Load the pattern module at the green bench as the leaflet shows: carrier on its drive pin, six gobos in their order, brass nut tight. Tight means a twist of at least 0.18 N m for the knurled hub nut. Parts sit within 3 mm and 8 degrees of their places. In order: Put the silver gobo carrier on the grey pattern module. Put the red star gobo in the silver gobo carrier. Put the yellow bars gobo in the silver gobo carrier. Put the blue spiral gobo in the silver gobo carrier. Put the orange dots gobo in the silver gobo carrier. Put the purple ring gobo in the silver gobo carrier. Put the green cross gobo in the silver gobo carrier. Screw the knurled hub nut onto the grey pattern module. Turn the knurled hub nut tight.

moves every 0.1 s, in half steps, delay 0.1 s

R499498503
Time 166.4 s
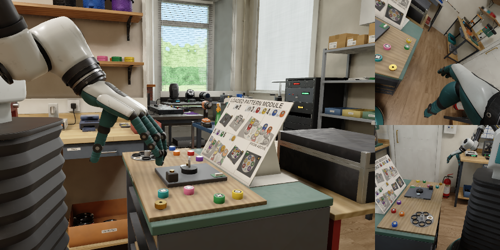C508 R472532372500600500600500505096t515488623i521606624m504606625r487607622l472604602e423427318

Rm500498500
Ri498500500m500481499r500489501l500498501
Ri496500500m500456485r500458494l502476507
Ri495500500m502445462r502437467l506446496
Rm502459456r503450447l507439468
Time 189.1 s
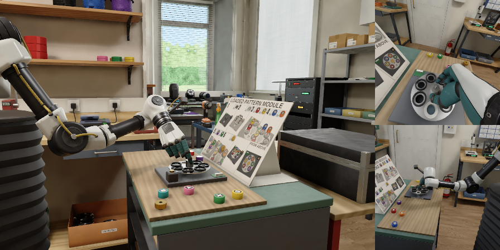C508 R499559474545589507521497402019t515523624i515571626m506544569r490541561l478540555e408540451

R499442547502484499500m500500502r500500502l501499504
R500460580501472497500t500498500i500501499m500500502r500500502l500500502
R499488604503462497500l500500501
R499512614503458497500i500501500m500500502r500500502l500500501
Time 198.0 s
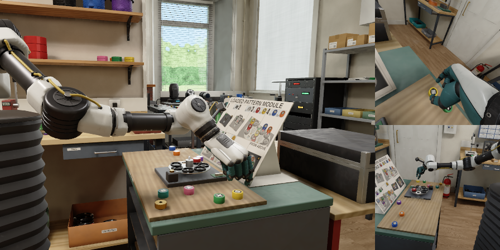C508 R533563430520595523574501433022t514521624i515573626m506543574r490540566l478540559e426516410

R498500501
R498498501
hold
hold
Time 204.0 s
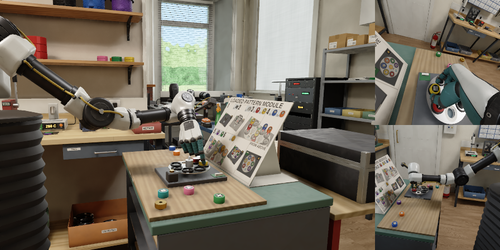C508 R511560476531595499496500400019t515523624i515570625m507545563r490543556l478542551e424523468

R471476565501476496500m500500506r500499506l501498505
R459494596500464494500m500500506l500500503
R455502610501460491500l500500503
R456504612501460491500m500499503r500500502l500500502
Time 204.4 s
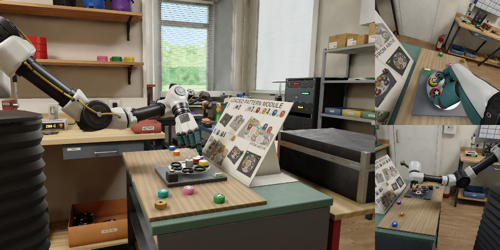C508 R507556487533594503510500400021t515522624i515572625m507544571r490541562l478540557e420525472

R457506610502462493500r500500502
R458504607504462492500r500500502
R458506607504460492500l501500501
R456506608504460492500r500499501
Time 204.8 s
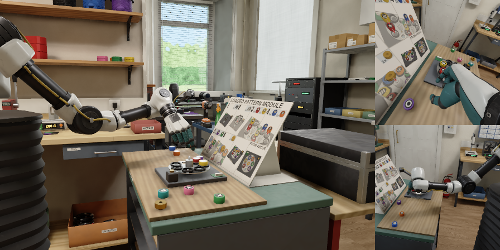C508 R499557509535593513536500407021t515521624i515572625m507543574r490541565l478540558e409529480

R456506608504460492500
R457506610506460494500l500499501
R459506609506460494500
R460504607506460494500
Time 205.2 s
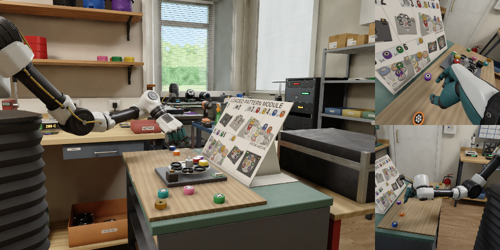C508 R491559531534591525560500420021t515521624i515572625m507543574r490540566l479539559e399531488

R458504607506460494500
R460504607507462496500
R462506604507462496500
R467506589507468496500
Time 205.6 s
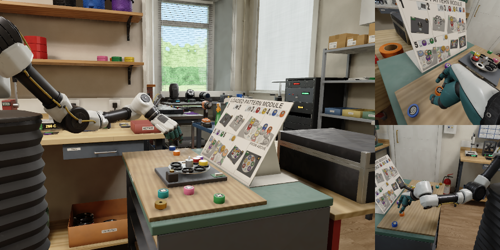C508 R483560553529588537579500439021t515521624i515572625m507543574r490540566l478539560e393529494

R475508562506476498500
R484506535504486499500
R492506513
R497504503
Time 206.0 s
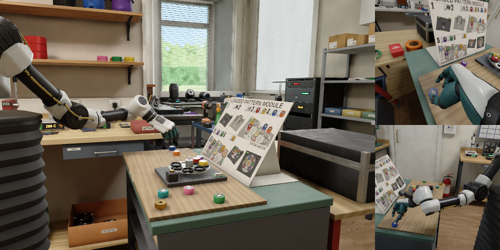C508 R478562567523586545589500454021t515521624i515572625m507543574r490540566l478539560e391526498

R497502499
hold
hold
hold
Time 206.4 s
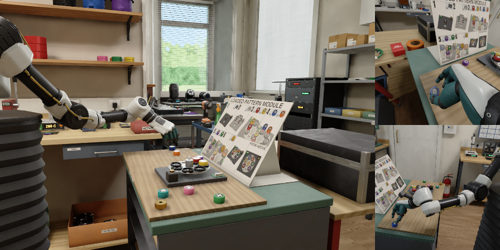C508 R478564568523586545589500454021t515521624i515572625m507543574r490540566l478539560e391526498

hold
hold
hold
R497496499
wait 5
R498506501
R500518500
R500528500
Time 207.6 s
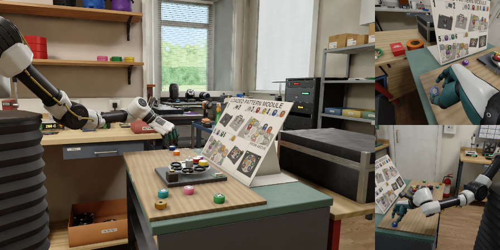C508 R478565568523586545589500454021t515521624i515572625m507543574r490540566l478539560e391526497

R498528501t500504500i499495500
R498520501
R497512499t500504500i500495500
Rt500504500i500494500
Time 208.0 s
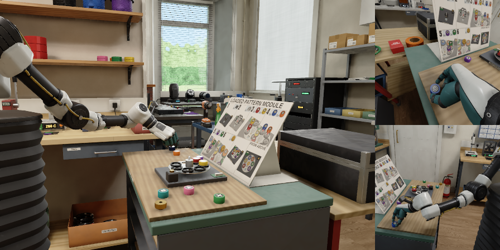C508 R478570568523586545589500454016t515525624i515568625m507543574r490540566l478539560e392526497

Rt500499500i500499500
Rt501504499i501495498l501500499
Rt501508498i502491497m500500497r500500497l501500497
Ri501492498
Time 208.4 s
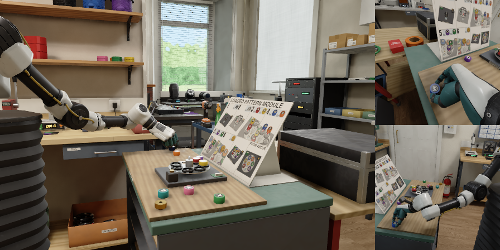C508 R478571568523586545589500454015t515525624i515566625m507543574r490540566l479539559e392526497

Rm500500497r500500497l501501497
Rm500500497r500500497l501501497
R499488496m500500497
R501476489m500500497r500500497l500500498
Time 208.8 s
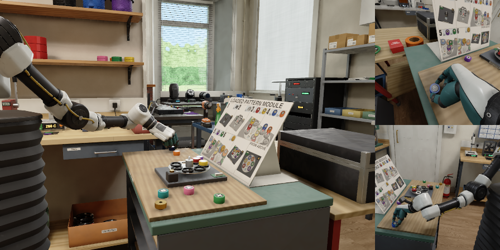C508 R478571568523586545589500454014t515525624i515566625m507543569r490540561l479540555e392526497

R507464466m500500497r500501497l500500498
R517458433
R526460402m500500497r500501498l500501498
R530468388
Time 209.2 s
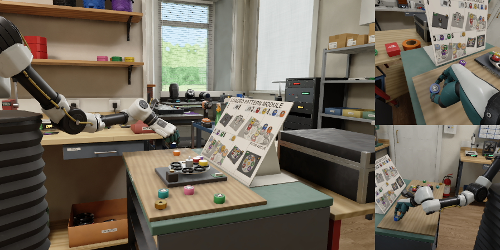C508 R481564559523586545589500454014t515525624i515566625m507543566r490541558l479540553e391530493

R531474386
R531476386m500501498r500501499l500501499
R530478388
R530478388
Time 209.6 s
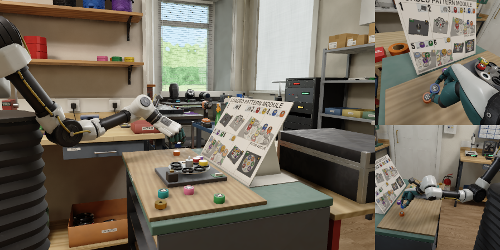C508 R488560536523586545589500454014t515525624i515566625m507544563r490541557l478541552e393539478

R531476386m500501500r499501499
R531476386
R533478385
R533478385
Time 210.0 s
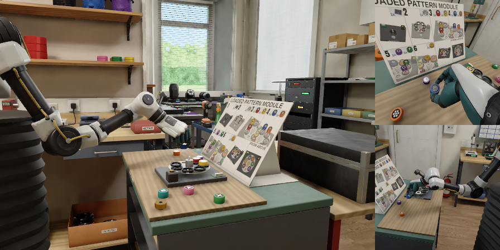C508 R494556514523586545589500454015t515525624i515566625m507545563r490542556l478541551e399543460

R531478386
R531476386
R531476386
R531476386
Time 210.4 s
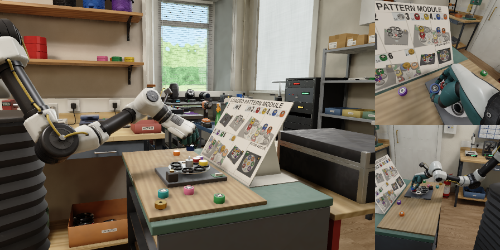C508 R501553491523586545589500454015t515525624i515566625m507545563r489542556l478541551e409540433

R530486388
R530502395
R522518416
R513526451
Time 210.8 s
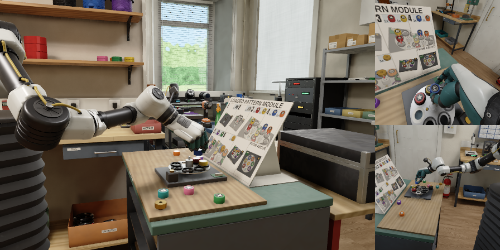C508 R507552469523586545589500454015t515525624i515566625m507545563r489542556l478541551e417521403

R504526482
R501518497
R499508503
R499502503
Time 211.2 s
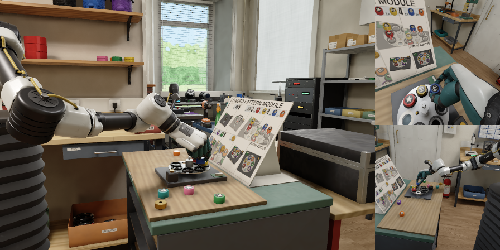C508 R509557465523586545589500454015t515525624i515566625m507545563r489542556l478541551e417516397

R498500501
hold
hold
hold
hold
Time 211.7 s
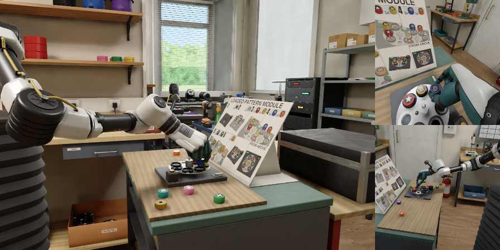C508 R509557465523586545589500454015t515525624i515566625m507545563r489542556l478541551e416517397

hold
R499496503
R499496504
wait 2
Rt499508498
hold
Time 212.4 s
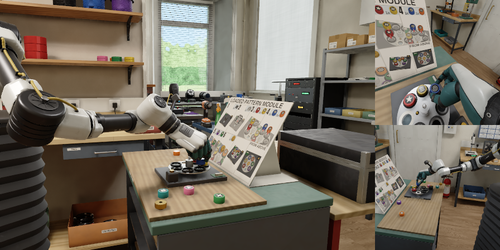C508 R509557465523586545589500454015t515525624i515566625m507545563r489542556l478541551e416517398

hold
hold
hold
hold
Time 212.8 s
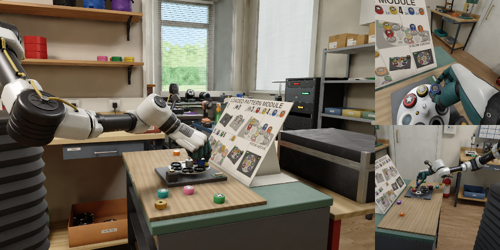C508 R509557465523586545589500454015t514526624i515566625m507545563r489542556l478541551e416517398

R496506501
R494512500t501507499
R494514500
R497508499
R498508501
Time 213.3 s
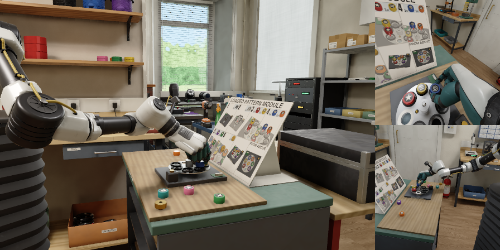C508 R508559465523586545589500454015t514526624i515566625m507545563r489542556l478541551e415519398

R498508501
R499508503
R499504503
R499502503
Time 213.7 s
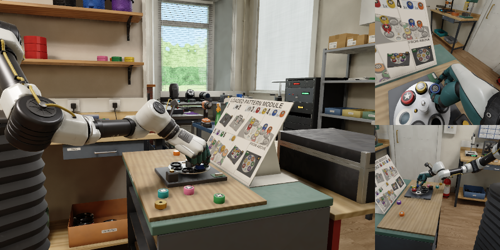C508 R508562465523586545589500454015t514526624i515566625m507545563r489542556l478541551e414521399

hold
hold
hold
R498498501t501504499i501496499
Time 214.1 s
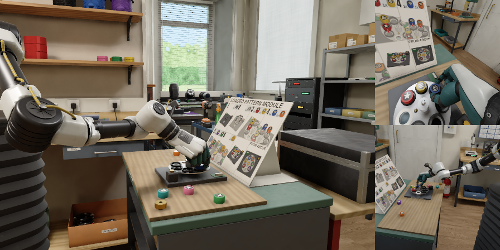C508 R508562465523586545589500454015t515526624i515566625m507545563r489542556l478541551e414521400

R496496501t499500500i500500501
R497488503t500498500i500502500
R499480503t500496500i500504500
R499464503
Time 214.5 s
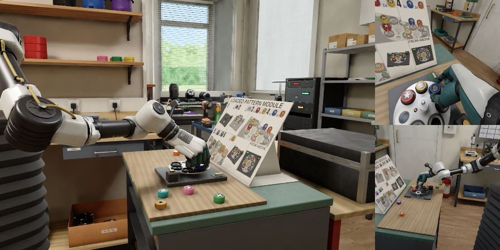C508 R508562465523586545589500454017t514525624i515568626m507545563r489542556l478541551e414521399

R495452510t500498500i500503500m500499502r500499501l500499501
R486446541500504500500i500502500m500499505r501497503l500499504
R478452573500508500500m500498507r500499506l500499503
R470474599500508500500m499499507r500499505l501498503
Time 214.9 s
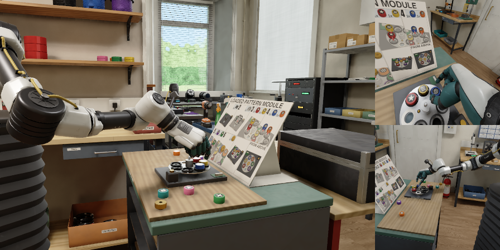C508 R507554467524586545589500453021t515522624i515571625m507544565r490541557l478541553e417517399

R469496608498508501500m499500506l501499504
R467512613498510501500r500500502l501499504
R467514613500512500500r500500502l501500503
R465516613500512500500r500500502
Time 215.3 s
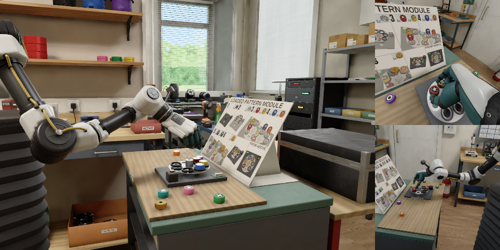C508 R501552487526586543586500448021t515521624i515572626m506543573r490540563l478539558e410538428

R465518613500510500500m500500501r500500502l500500501
R463518614500510500500r500500502
R463516614500510500500
R464516616499510498500
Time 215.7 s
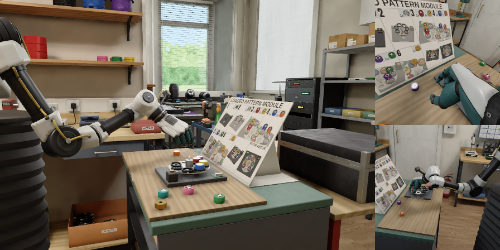C508 R495556509529587541581501442021t515521624i515572626m506543574r490540565l479539559e400543458

R465516613499510498500
R463516610500510500500
R467516606500510500500
R473514583500508500500
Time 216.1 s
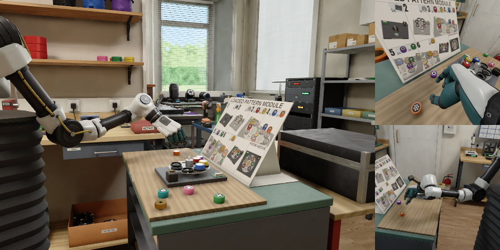C508 R488560532532587538577500436021t515521624i515572626m506543574r490540566l478539559e393538480

R481512557502506499500
R488508527
R493508511
R498502501500500500500
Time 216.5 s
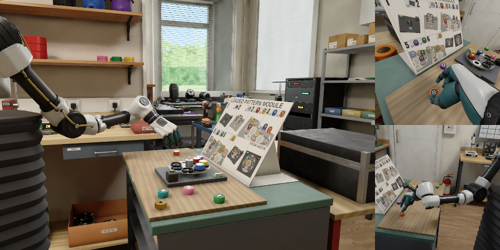C508 R484563545533587537574500433021t515521624i515572626m506543574r490540566l478539559e392533489

R497500499
hold
hold
hold
hold
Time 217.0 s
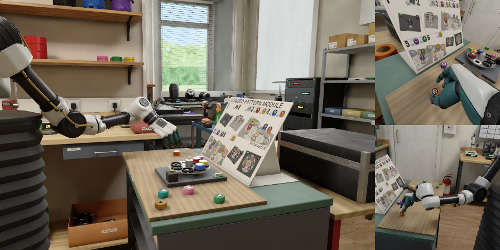C508 R484564545533587537574500433021t515521624i515572626m506543574r490540566l478539559e392533489

R497496497
hold
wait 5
R498506501
R498518501500502500500
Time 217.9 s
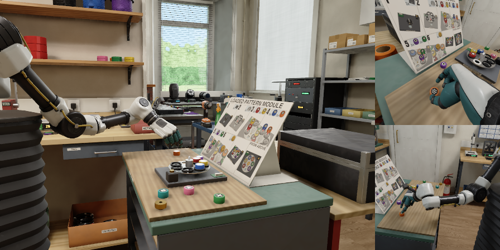C508 R484564545533587537574500433021t515521624i515572626m506543574r490540566l478539559e392533489

R498526501
R498528501t500504500i500494500
R498522501
R496514499t500504500i500494500
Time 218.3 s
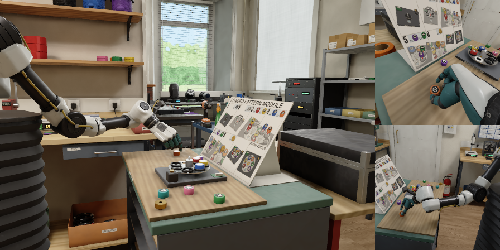C508 R485569545534587537573500432020t515522624i515571626m506543574r490540566l478539559e392533489

Rt500504500i500494500
Rt500501500i500497499
Rt501504499i501493498m500500499r500500499l501500499
Rt501508498i501491497m500500497r500500497l501500497
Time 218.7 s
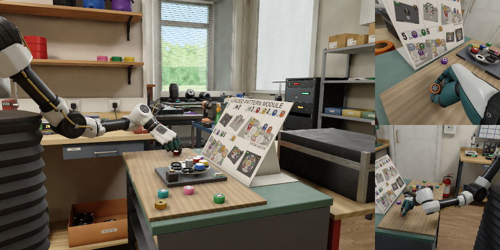C508 R484571545534587537573500432015t515525624i515567626m506543574r490540566l478539559e392533489

Ri501492498
Rt500509498i501492498m500500497r500500497l501500497
Rm500500497r500500497l501501497
R497488499m500500497
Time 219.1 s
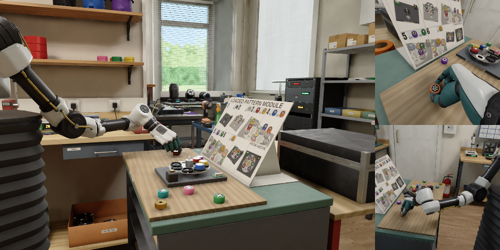C508 R484571545534587537573500432014t515525624i515566625m506543571r490540563l479539556e392533489

R499474496m500500497r500500497l500500498
R502458480500502500500m500500497r500501497l500500498
R505444452500504500500
R510444423499504498500m500500497r500501498l500501498
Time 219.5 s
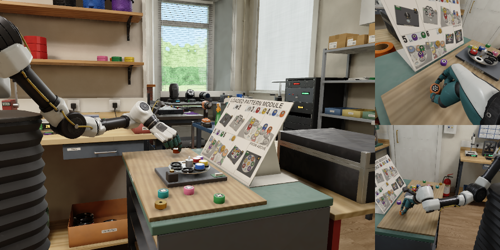C508 R485567544533587537573500432014t515525624i515566625m506543567r490540559l479540553e392533488

R513456403500506500500
R514468394500506500500
R516474391500506500500t501508498m500501498r500501499l500501499
R515478389497506499500
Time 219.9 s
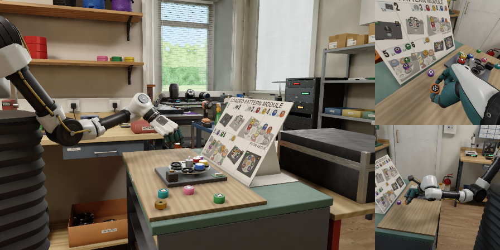C508 R487558527535587536571501429014t515525624i515566625m506543564r490541557l479540552e393539478

R516480391498506501500
R514480392500506500500m500501500r499501499
R514478392500506500500
R515478389500508500500
